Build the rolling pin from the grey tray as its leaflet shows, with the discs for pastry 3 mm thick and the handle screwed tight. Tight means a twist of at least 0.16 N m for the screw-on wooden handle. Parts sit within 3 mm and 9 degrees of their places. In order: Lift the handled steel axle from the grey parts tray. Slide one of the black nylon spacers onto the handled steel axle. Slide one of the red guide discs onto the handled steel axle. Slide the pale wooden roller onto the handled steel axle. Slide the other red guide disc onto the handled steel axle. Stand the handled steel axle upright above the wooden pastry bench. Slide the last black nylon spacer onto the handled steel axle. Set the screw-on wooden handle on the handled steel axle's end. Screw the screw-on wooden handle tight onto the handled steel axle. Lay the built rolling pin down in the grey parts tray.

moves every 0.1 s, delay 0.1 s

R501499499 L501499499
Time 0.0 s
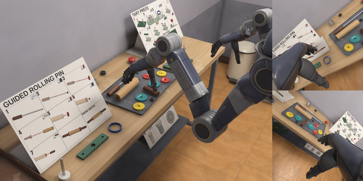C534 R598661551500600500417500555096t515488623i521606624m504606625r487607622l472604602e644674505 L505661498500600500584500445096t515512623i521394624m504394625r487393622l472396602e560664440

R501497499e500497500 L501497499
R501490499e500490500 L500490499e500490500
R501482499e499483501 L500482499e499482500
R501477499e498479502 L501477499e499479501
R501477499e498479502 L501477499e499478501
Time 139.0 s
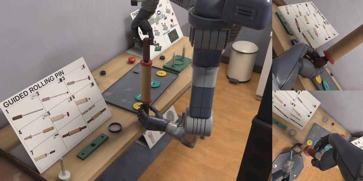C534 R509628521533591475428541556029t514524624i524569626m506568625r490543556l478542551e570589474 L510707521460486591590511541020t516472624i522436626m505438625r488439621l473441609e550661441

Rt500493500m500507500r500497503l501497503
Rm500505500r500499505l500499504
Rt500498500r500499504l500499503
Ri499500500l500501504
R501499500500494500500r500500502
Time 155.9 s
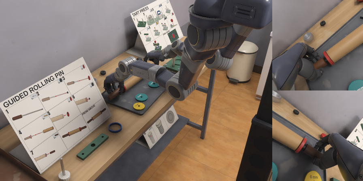C534 R517715622479597516422474557021t515529624i524565625m506565625r490541562l479540556e586654535 L475715564504600508573502432022t516473624i521436626m504437625r487439622l473440609e542654483

R498499501490500487500 L503500498510500514500m500509496r501507497
R498499501489500486500i498485495r500501497l500501498 L503500498510500514500
R498498501490500486500 L503500497511500514500
R498498501491500487500i498486496m500488496l500501498 L502500498510500513500
R499498501492500489500t504531487i498485495m500486495r499501498 L502499498508500511500
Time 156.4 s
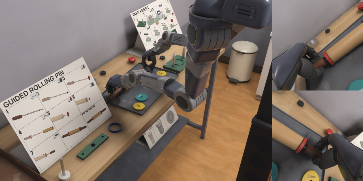C534 R517716622503600498419504559017t515531624i524563624m505563624r490541558l479540553e573645543 L475715564481595525569532435022t516473624i521436626m504437625r488439622l473440609e549658472

R499498500494500492500t502520491i498487496r499501499l500501499 L502498499506500508500t501470489r500504498
R500498500496500495500 L503500498505500506500
R501497499497500497500t502521490m500494497r500501500
R501497499t502522490
hold
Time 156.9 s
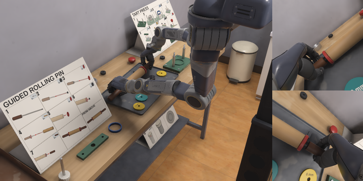C534 R517715623517598489421520558003t516539622i523558624m506555622r490543555l478542551e569640551 L476716564469588535564547439022t517473624i520435626m504437625r487440621l473440609e558657475

hold
hold
Lt500471489i500521492r501503499
L500497498
R501497498
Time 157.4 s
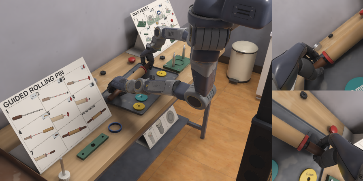C534 R517715622518598489421521558003t516539622i523558624m506555622r490543555l478542551e569640551 L476716564469588535564547439022t517473624i521435626m504437625r488440621l473440609e558657476

L500497498
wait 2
Lt499471489
hold
R501498498498501500500
R502499498497501499500
R502499498496502498500
